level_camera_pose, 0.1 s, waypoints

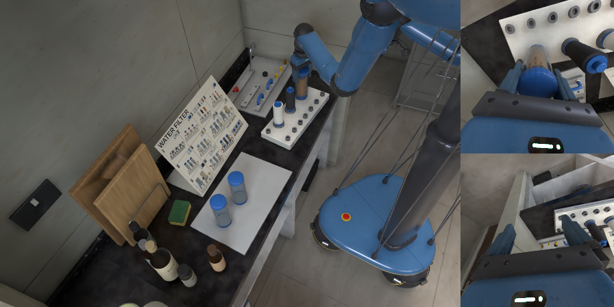R 461 995 1192, -23 95 19, -62 0 -79, 94. L 177 1060 1220, -1 100 1, -86 0 -51, 60. Base. Camera 1988, -11 79 61, 99 13 0
R615749548477595519438500421094 L544765555499600501414500449060 B500500500

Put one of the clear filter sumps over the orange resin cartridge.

L544765555499600501403500475051
